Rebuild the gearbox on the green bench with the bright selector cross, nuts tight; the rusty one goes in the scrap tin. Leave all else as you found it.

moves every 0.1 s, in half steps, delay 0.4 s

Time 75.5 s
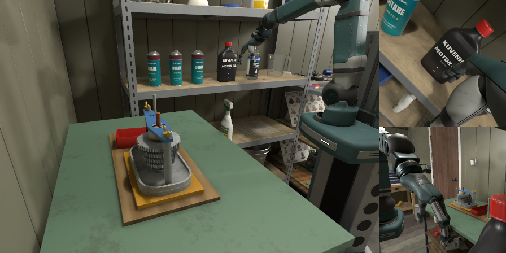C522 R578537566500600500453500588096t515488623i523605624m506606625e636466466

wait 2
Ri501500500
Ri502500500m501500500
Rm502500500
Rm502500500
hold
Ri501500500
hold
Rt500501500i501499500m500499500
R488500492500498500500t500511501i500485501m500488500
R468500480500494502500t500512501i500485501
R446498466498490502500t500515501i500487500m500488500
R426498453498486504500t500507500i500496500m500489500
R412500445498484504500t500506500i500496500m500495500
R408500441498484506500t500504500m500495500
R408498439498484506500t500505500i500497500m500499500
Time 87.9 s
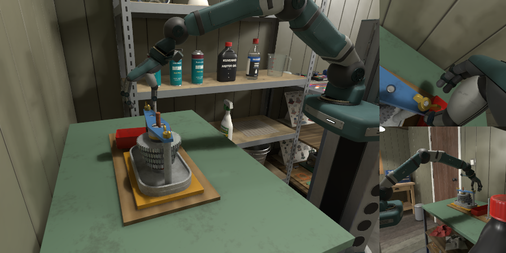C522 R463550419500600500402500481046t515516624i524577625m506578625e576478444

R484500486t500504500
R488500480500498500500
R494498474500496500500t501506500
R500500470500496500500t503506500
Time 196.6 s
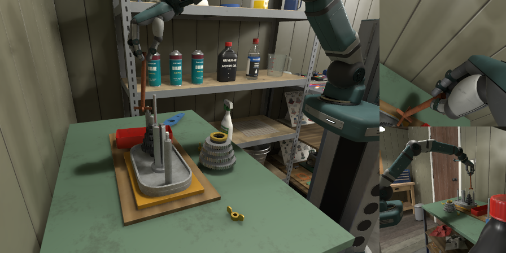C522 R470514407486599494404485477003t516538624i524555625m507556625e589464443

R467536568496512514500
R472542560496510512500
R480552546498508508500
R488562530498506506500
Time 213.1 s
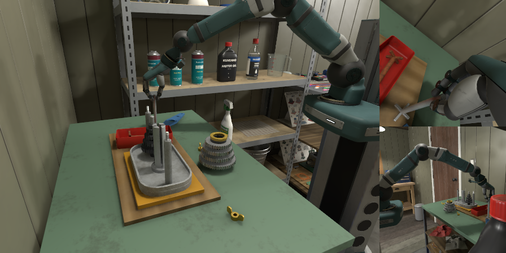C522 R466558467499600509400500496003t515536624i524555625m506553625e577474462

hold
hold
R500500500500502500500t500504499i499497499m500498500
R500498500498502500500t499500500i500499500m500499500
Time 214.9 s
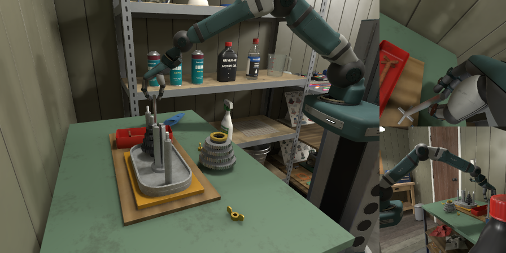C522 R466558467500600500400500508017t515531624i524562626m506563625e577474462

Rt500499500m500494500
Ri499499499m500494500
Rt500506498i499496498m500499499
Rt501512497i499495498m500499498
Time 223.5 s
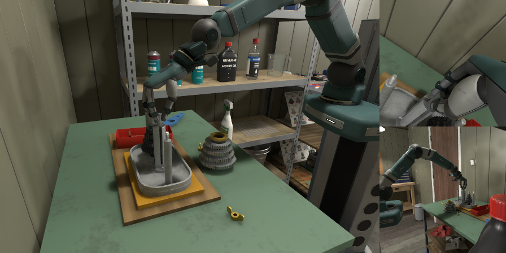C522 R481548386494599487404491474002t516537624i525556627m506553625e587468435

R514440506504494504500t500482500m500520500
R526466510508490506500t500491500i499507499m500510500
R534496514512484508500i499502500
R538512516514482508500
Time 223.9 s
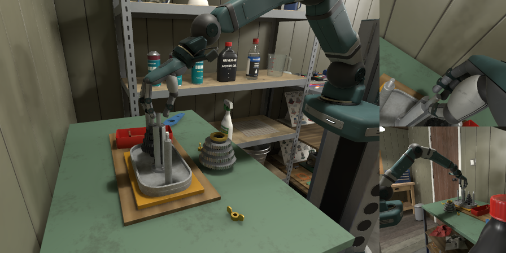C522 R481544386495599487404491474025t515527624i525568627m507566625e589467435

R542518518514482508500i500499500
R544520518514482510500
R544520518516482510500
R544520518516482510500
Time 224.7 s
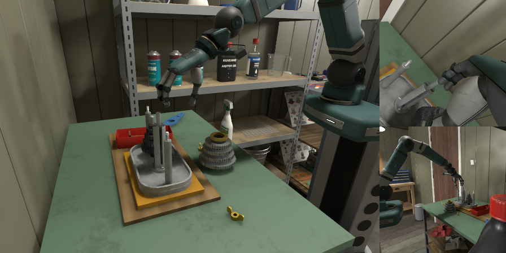C522 R495541393483599501413486452061t515509625i524585625m507584625e602457440

R544520518516482510500
R544520520516482510500
R542520520516482510500
R542520520516482510500
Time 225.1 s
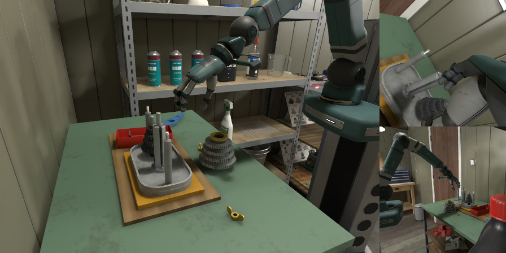C522 R504545397474596510422485439061t515509625i524584625m507584625e608453443

R542520518516484510500
R538518516514486510500
R532518514512488508500
R526528512510490506500
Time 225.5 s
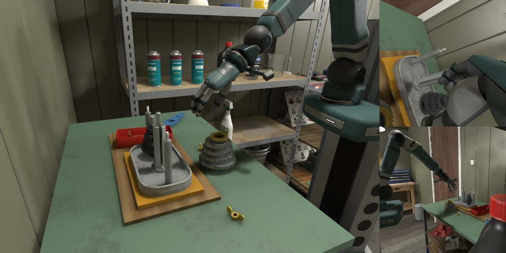C522 R513549402464592517433487427061t515509625i524584625m507584625e614451445

R522536510508492504500
R512542506
R504540502502498500500
R500526500
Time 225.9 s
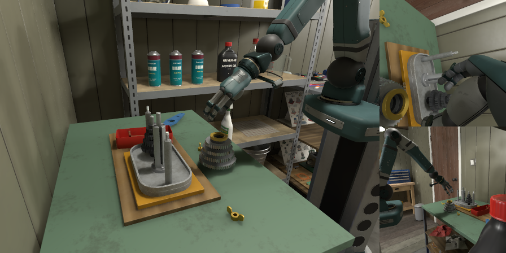C522 R521553406455587522442490419061t515509625i524584625m507584625e618449447

R500512500
hold
hold
hold
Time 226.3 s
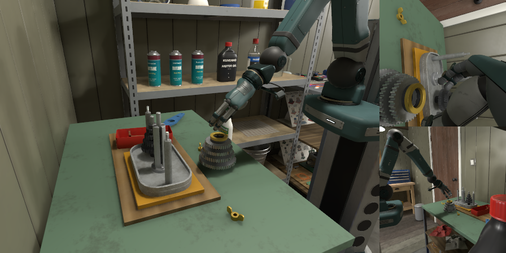C522 R524561407452585523446492416061t515509625i524584625m507584625e615451445

R502518500
R502536500
R500538500
R500526500
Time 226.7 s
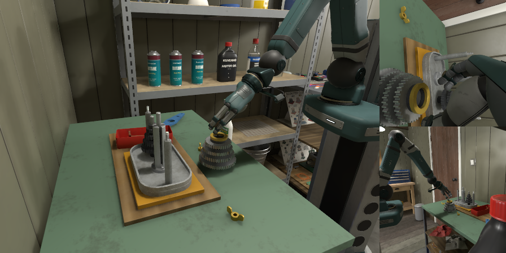C522 R524563407452585523446492416061t515509625i524584625m507584625e613451444

R502514500
hold
hold
hold
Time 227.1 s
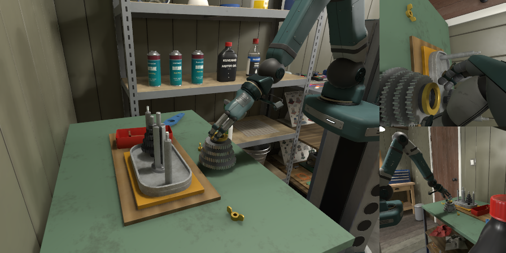C522 R524570407453585523446492416061t515509625i524584625m507584625e609453443

Rt501512500i498495501
hold
Ri498494500
Rt501505500i499493500
Rt501507499i498492499
hold
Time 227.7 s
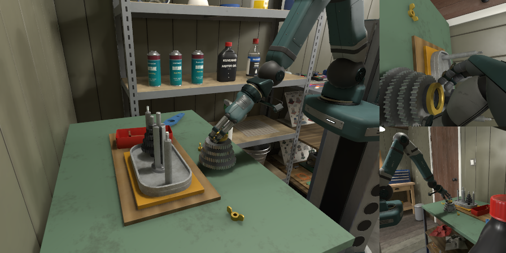C522 R524571407452585523446492416058t516511625i524584625m507584625e608454442

hold
hold
hold
R498478500
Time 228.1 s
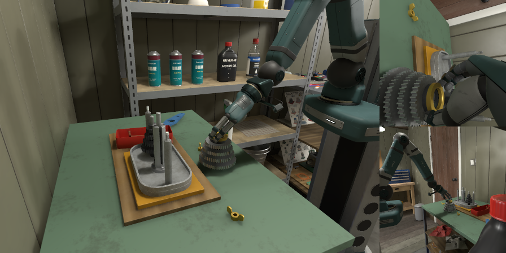C522 R524571407452585523446492416049t516517625i522580626m507584625e608454442

R496454500
R486440494
R470440486
R450446474
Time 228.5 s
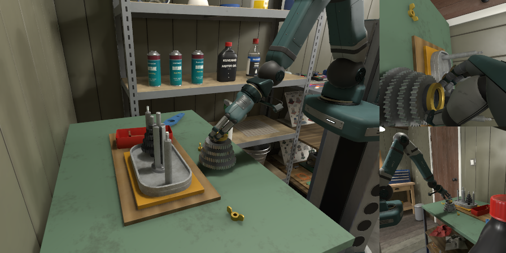C522 R524571407452585523446492416049t516518625i521580626m507584625e608454442

R436452467
R424452461500498502500
R418450457
R416450457
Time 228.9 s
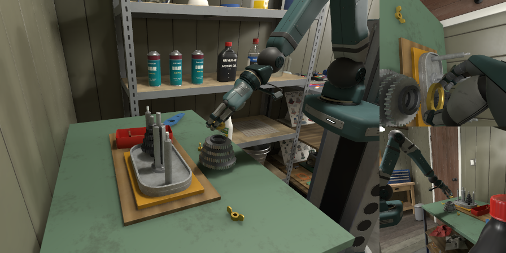C522 R521559406452585523446492416049t517518625i521580626m507584625e614451445

R418452459
R424454461
R432460465
R442470470
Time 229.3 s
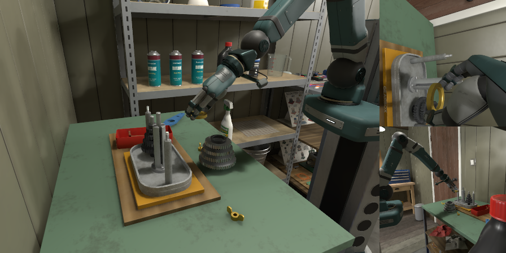C522 R505549397452585523447492416049t517518625i521580626m507584625e608453442

R454486476
R472510484
R490526494
R498522498
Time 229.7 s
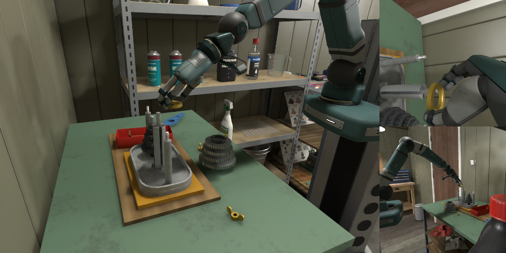C522 R488539389452585523447492416049t517518625i521580626m507584625e599459437

R500512500
R500504500500500500500
hold
hold
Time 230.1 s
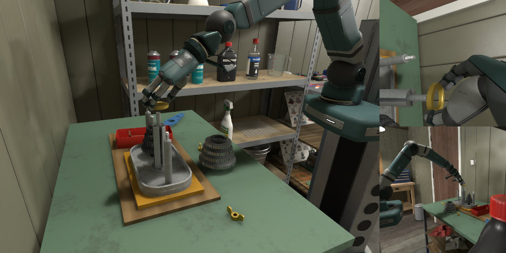C522 R482540385452585522447492416049t517518625i521580626m507584625e594463435

hold
R502516500504496500500
R504534500506494502500
R502542500504496502500
R502536500
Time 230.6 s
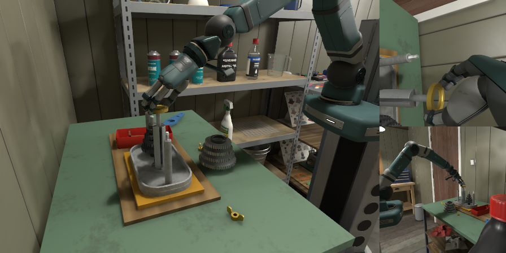C522 R482542385452585522447492416049t517518625i521580626m507584625e593464434

R502522500
hold
R500500500
hold
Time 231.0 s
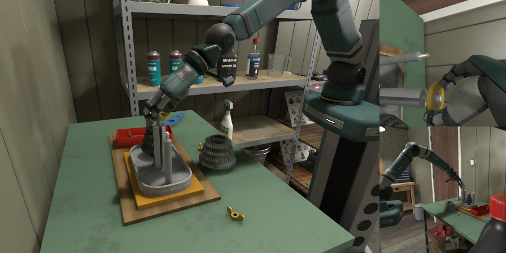C522 R482547385450584523449494414049t517518625i521580626m507584625e592465434

hold
R500502502
R500506502
R498510500
R500510500
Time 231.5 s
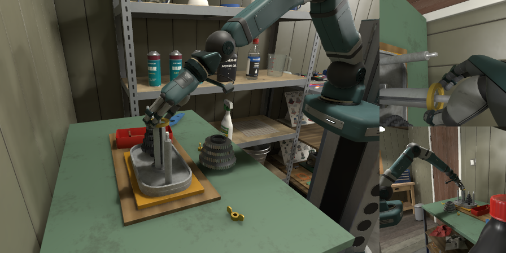C522 R482551385450584523449494414049t517518625i521580626m507584625e591466433

R500506500
hold
R500500500
hold
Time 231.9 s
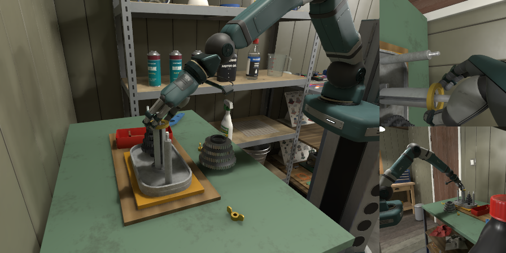C522 R482552385450584523449494414049t517518625i521580626m507584625e590466433

R500504500
R500526500
R500550500
R500568500
R500578502
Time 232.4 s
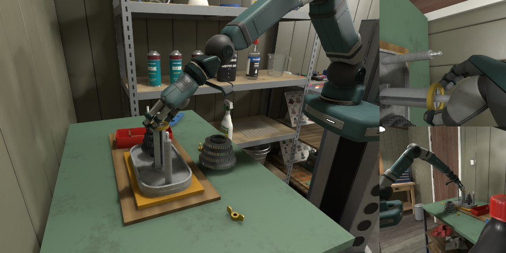C522 R482553385450584523449494414049t517518625i521580626m507584625e590467433

R500580502
R502574500
R502554500
R500534500
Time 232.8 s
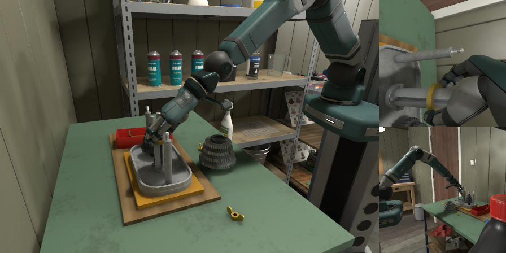C522 R482565385450584523449494414049t517518625i521580626m507584625e587470431

R500514500
hold
hold
R500502500t500505499i500495499
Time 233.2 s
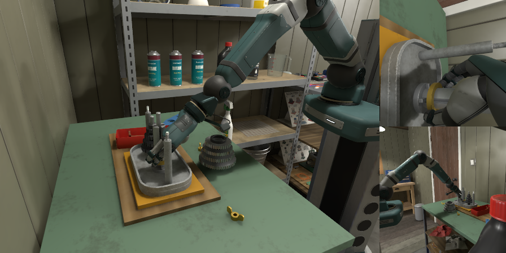C522 R482579385450584523449494414049t517518625i521580626m507584625e581477429

Rt500502500i500498500
R500500500t500499500i500501500m500501500
R502494500t500497500i500503500m500504500
R500476500t500495500i500505500m500506500
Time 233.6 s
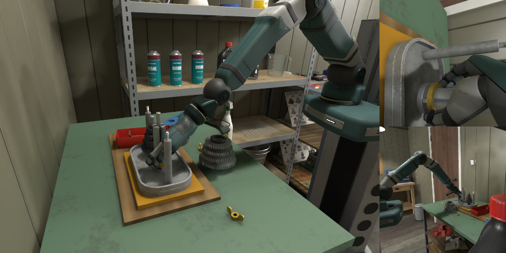C522 R482580385450584523449494414049t517518625i521580626m507584625e580478428

R500454500t500479500i501517500m500516500
R500434500t499480500i502515500m500512500
R500424502m500506500
R500420500t499495499i502502499
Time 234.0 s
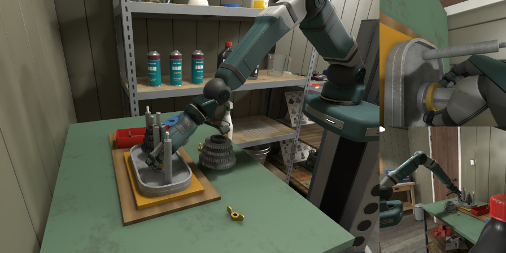C522 R482579385450584523449494414053t516516625i521582625m507586625e580478428

R500420500
R500420500i501500500
R500420502
R500420502
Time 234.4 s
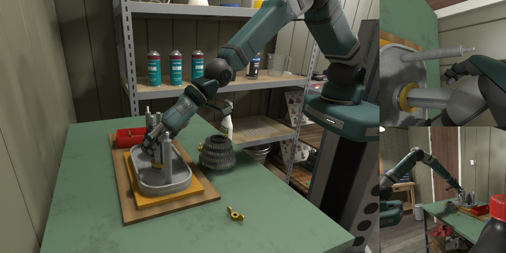C522 R482564385450584523449494414087t516496625i522597626m507598626e585472430

R506426504
R528454514502500498500
R552484524502500496500
R568514533
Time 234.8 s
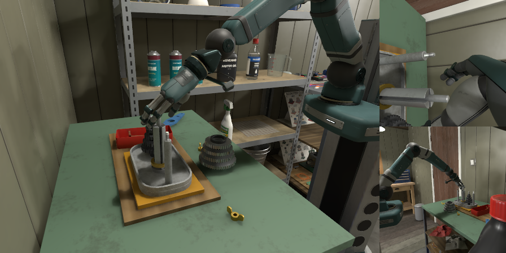C522 R482547385450584523449494414087t515496624i524598625m507598626e591466433

R578538539500502496500
R582548541502502494500
R584548541502500494500
R582546541502500494500
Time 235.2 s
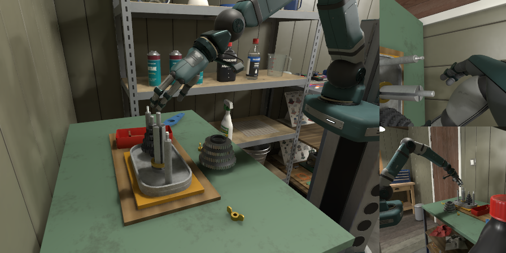C522 R490539389451584524449495414087t515496624i524598625m507598626e599459437

R578546539
R566542533500502496500
R554536526500502496500
R542538522502500496500
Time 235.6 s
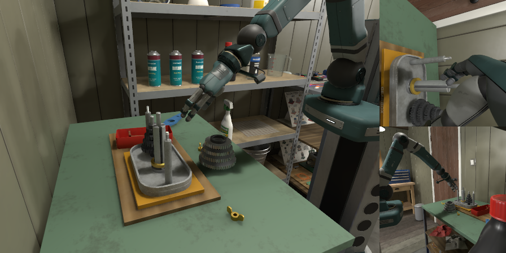C522 R508549398454585525449497414087t515496624i524598625m507598626e608453442

R534544518502500496500
R518546510
R506542502
R500526500
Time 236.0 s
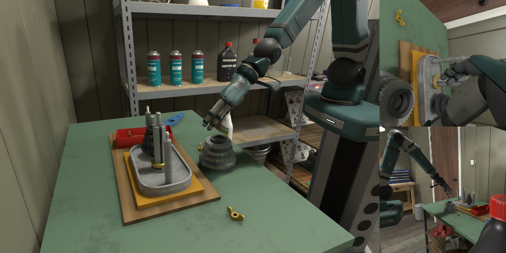C522 R522558405456586526448499415087t515496624i524598625m507598626e614451444

R500512500
hold
hold
hold
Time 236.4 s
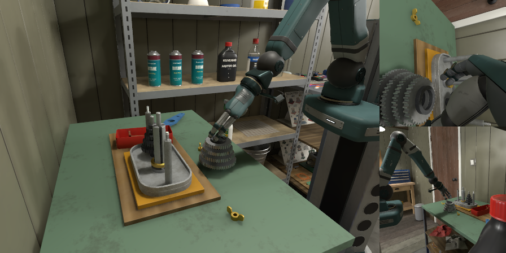C522 R525567406457587526448500415087t515496624i524597625m507598626e611452443

R500516500
R500534500
R498536500
R500528500
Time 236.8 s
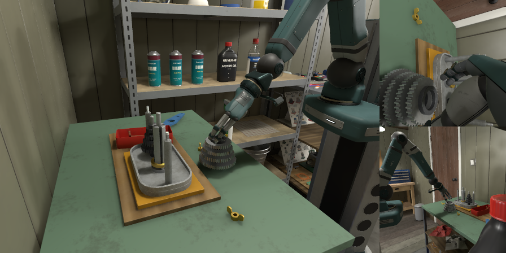C522 R525568406457587526448500415087t515496624i524598625m507598626e610452443

R502514500
hold
hold
R500500500t500507500i500494500m500495500
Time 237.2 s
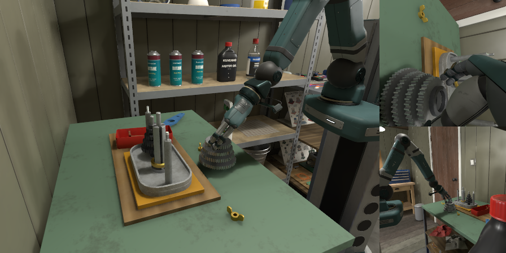C522 R525574406457587526448500415087t515496624i524598625m507598626e606455441

R498502500t500513500i500488500m500489500
Rt500512500i500488500m500489500
Rt500501500i500501500m500500499
Rt500511501i500498501m500498500
Rt501522500i499493501m500493499
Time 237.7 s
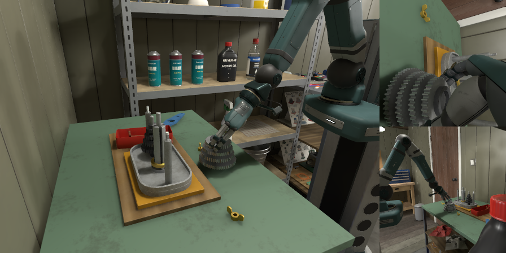C522 R525576406457587526448500415080t515499624i524594625m507595626e605455440

Rt501526499i499489500m499489499
R500500500i499488500m499488499
Rt501525498i499486500m500485499
hold
Rm500486499
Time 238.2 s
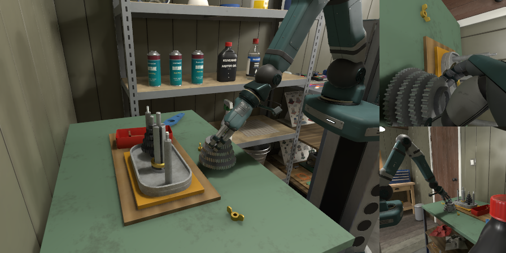C522 R525576406457587526448500415074t516504625i524592626m507593625e605456440

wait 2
R500484500
R500466500
R500444500
R498426498
R488416494
R474414488
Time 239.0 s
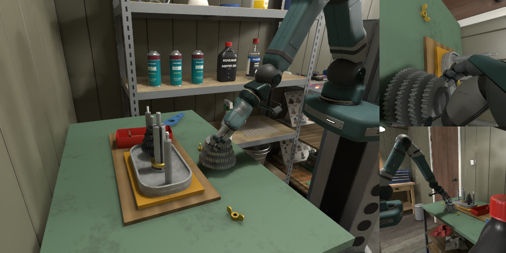C522 R525575406458587526448501415073t516504625i524591626m506593625e605455440

R454422478
R434432467
R422448461
R416458457t499526498
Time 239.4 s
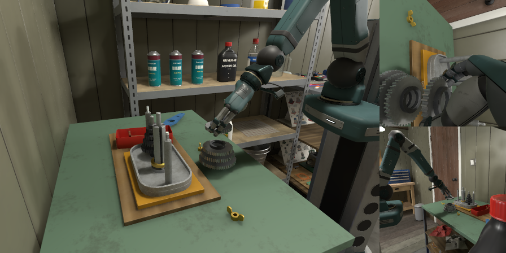C522 R524561406457587526448500415073t516504625i524591626m506593625e615451445

R414462457500498502500
R414464457
R422468459
R432474465
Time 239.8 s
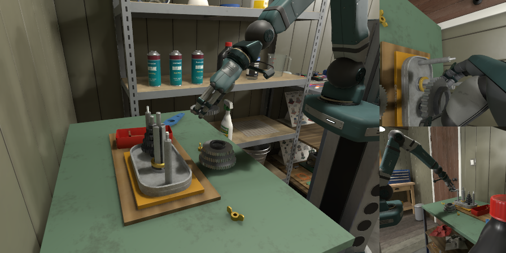C522 R511546399458587526448501415073t517504625i524591626m506593625e613451443

R444484472
R456496476
R474512486
R490524494
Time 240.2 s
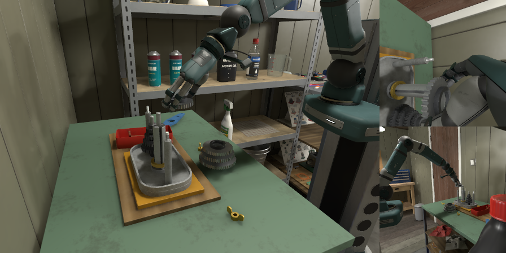C522 R493539390458587526449501414073t516504625i524591626m506593625e601458438

R498520500
R502510500
hold
hold
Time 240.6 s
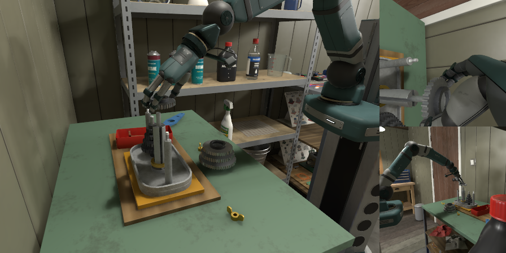C522 R483539384458587526449501414073t516504625i524591626m506593625e593464434

hold
R500516502502498502500
R502532502504496502500
R502540502
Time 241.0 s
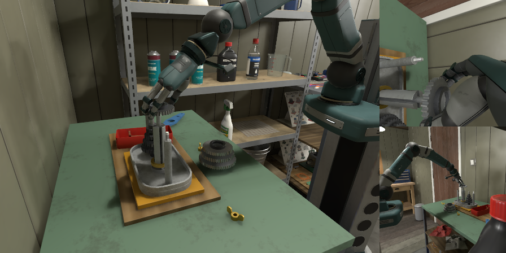C522 R483542384457587526449500414073t516504625i524591626m506593625e592465433

R500536500
R500530500
R502528500
R502534500
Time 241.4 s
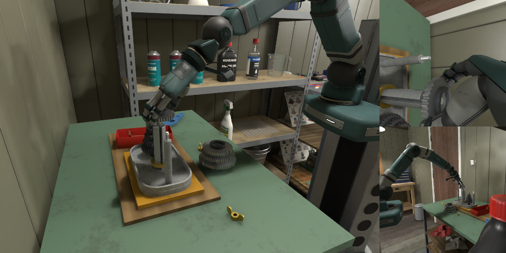C522 R483547384456586526451501413073t516504625i524591626m506593625e591466433

R500548502
R500564502
R500572500
R502572500
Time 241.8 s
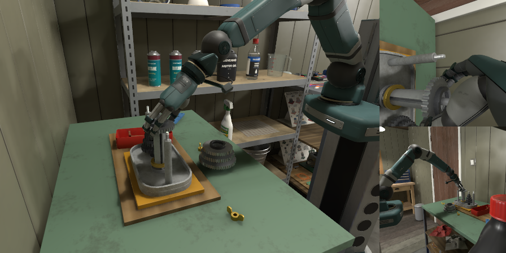C522 R483554384456586526451501413073t516504625i524591626m506593625e589468432

R502564500
R502544500
R500526502
R500510502
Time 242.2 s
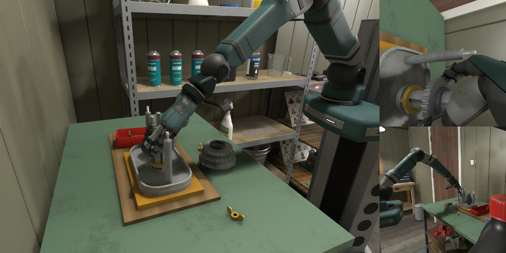C522 R483569384456586526451501413073t516504625i524591626m506593625e585473430

hold
R502498500
hold
R500500502t499519499i499490500m500490499
